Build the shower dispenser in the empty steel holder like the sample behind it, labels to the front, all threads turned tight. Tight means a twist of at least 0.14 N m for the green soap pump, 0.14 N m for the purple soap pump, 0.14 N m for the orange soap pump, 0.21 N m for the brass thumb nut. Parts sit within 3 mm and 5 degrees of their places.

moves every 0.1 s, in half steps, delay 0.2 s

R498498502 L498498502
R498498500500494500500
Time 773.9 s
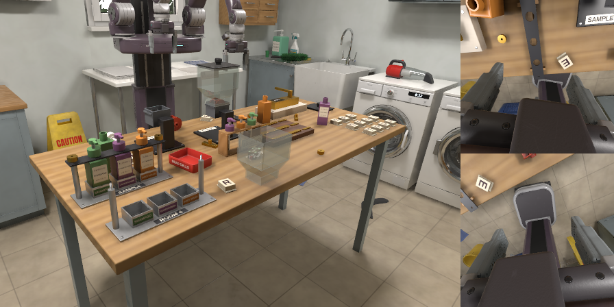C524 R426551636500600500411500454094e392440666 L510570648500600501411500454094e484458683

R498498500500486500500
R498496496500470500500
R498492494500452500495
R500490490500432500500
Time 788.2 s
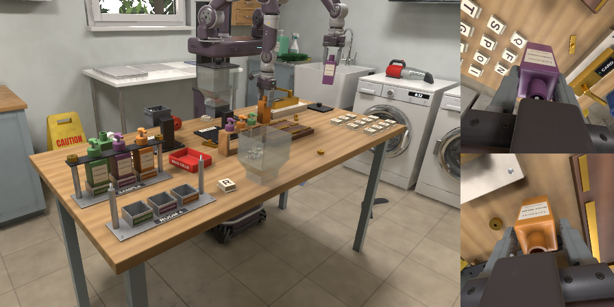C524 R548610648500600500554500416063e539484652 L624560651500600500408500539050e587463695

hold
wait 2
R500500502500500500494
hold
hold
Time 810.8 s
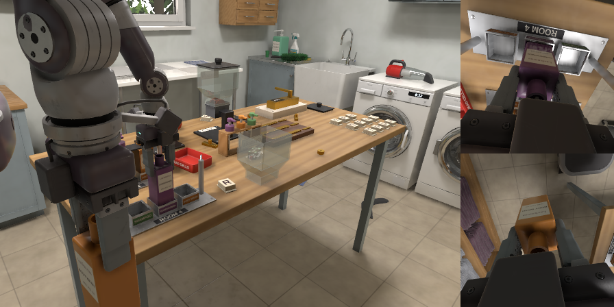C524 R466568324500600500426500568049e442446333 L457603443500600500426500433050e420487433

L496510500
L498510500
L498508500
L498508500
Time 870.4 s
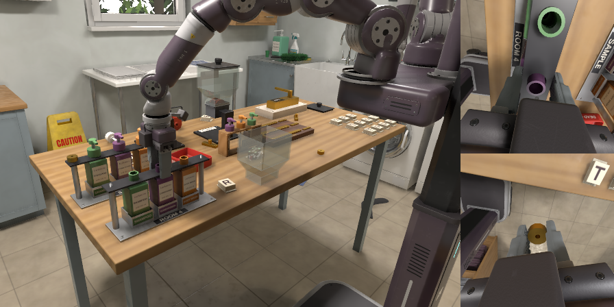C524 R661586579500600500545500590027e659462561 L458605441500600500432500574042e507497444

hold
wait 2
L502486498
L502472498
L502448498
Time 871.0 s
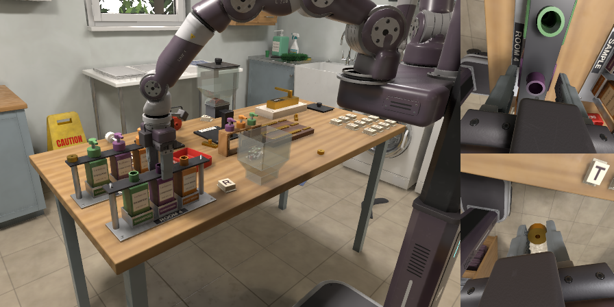C524 R661586579500600500545500590027e659462561 L458605442501600500432500574058e507497444

L508428504
L534420524500506500500
L564428546500512500500
L588448565500518500500
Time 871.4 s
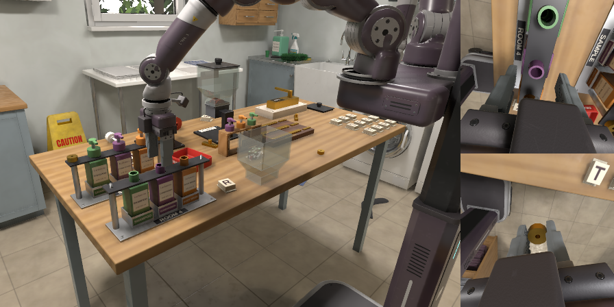C524 R661586579500600500545500589027e659462561 L459593442500600500433500574058e509489444

L600468575500522498500
L606486579500522498500
L608494579502522498500
L610498579502524498500
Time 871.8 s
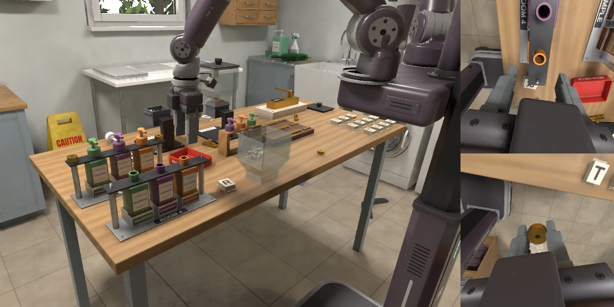C524 R661586579500600500545500589027e659462561 L476584456499600500443500582058e518472451

L608498577502524498500
L608500579500522498500
L608500581500522498500
L608500581502524498500
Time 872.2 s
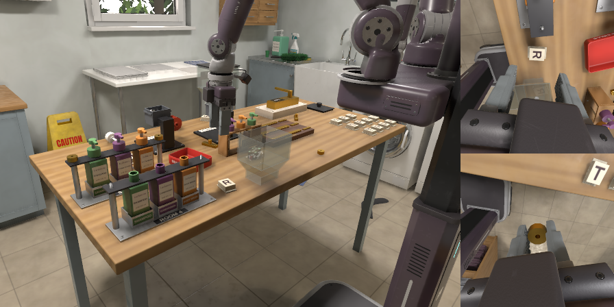C524 R661586579500600500545500590027e659462561 L498583472499600500457500590058e528464462

L606498579502524498500
L606498577502522498500
L608500579502522498500
L610500579502524498500
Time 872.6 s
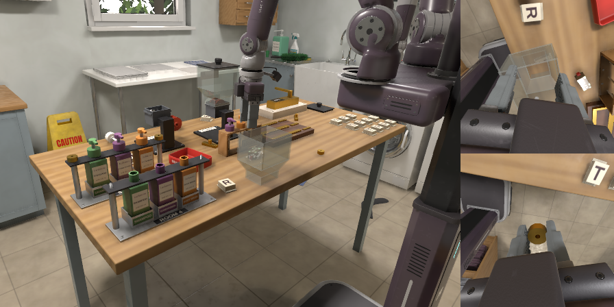C524 R661587579500600500545500590027e659462561 L519583489499600500472500596058e539461474

L608500579502524498500
L606498579502524498500
L606498577502522496503
L608498579502522496500
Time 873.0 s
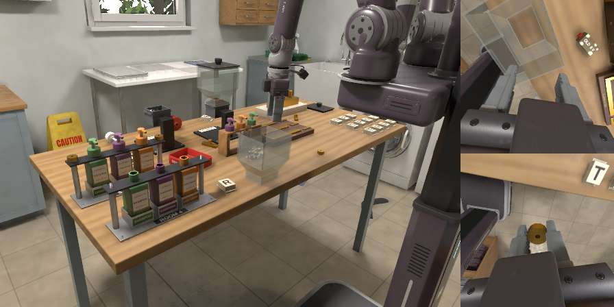C524 R661587579500600500545500590027e659462561 L541583506499600500488500599058e553459487

L608500579502522498500
L608500577502524498500
L608500577502524496503
L606502577502524496503
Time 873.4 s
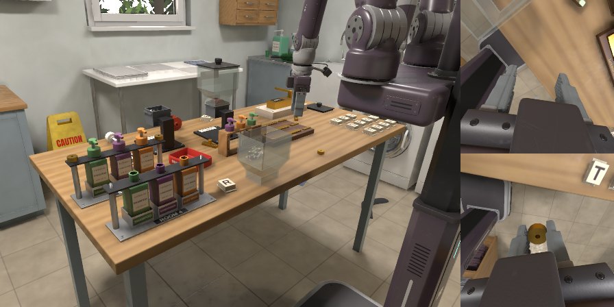C524 R662587579500600500545500590027e659462561 L560583521499600500502500600058e568461496

L608506579502522498500
L604516577502522498500
L600532571502522498500
L576564554502516498500
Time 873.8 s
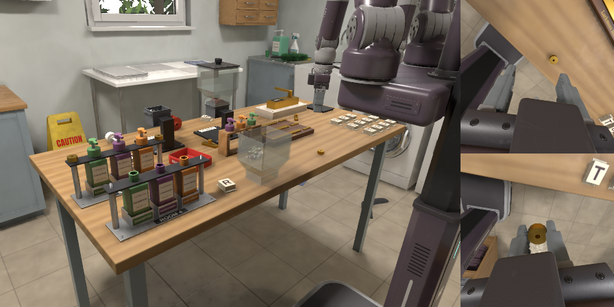C524 R662587579500600500545500590027e659462560 L584584540499600500521500598061e583465504

L548596534502510498500
L522618516
L508622504502502498500
L502608498
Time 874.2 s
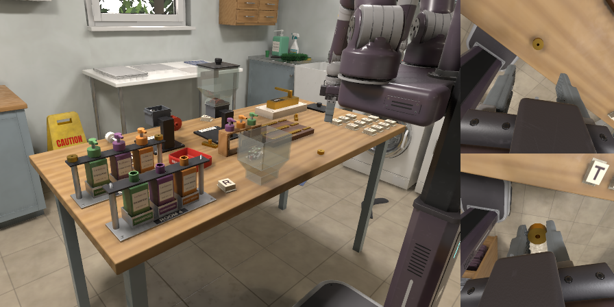C524 R662587579500600500545500590027e659462560 L598600550500600500530501595061e593479513

L500588498
L500562498
L500538496
L500518496
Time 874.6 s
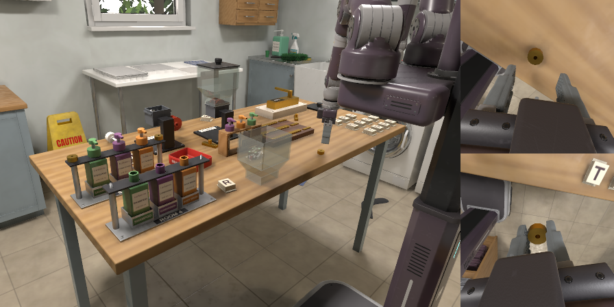C524 R661587579500600500545500590027e659462560 L598620551500600500531500595061e594499519

hold
hold
L500498498
L500498498500500500492
L496502498
